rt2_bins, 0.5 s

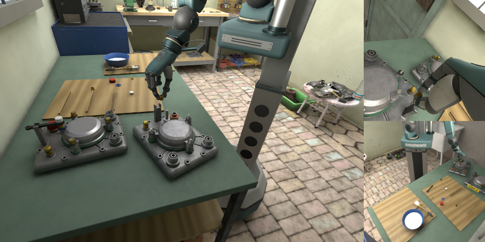R 190 495 947, -8 3 -100, 39 92 0, 2, tips 16 33 124, 17 56 125, 7 45 63. Base. Camera -133 946 1251, 38 -71 -59, -86 -50 6

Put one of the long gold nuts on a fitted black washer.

0 48 165 127 127 127 171 255 128 128 128 128 128 128 128 128 128 128 128 128
